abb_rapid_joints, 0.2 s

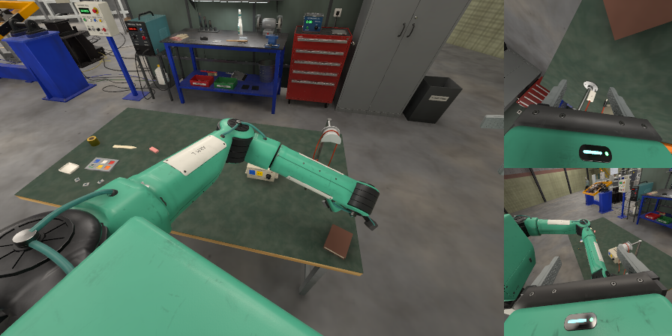R joints 48 35 -7 114 -65 84 -24, 499 -170 1383, 0 97 -25, 100 0 0, 110. L joints 77 8 -103 88 -138 84 -39, 638 -27 965, 55 18 -81, -68 66 -32, 80. Torso joints 771. Camera 126 37 1563, 60 34 -72, 49 -87 0
T_ROB_R: MoveAbsJ [47.7,35.3,-6.6,114.3,-65.5,84.3,-24.4], vmax, fine, tool0;
T_ROB_R: g_MoveTo 110.0;
T_ROB_L: MoveAbsJ [76.5,8.4,-102.6,88.3,-138.4,84.4,-39.2], vmax, fine, tool0;
T_ROB_L: g_MoveTo 80.3;
Set_torso [771.4];

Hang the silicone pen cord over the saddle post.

T_ROB_R: MoveAbsJ [47.8,35.3,-6.7,114.3,-65.6,84.3,-24.3], vmax, fine, tool0;
T_ROB_L: MoveAbsJ [76.6,7.5,-102.5,88.6,-138.2,85.4,-38.7], vmax, fine, tool0;
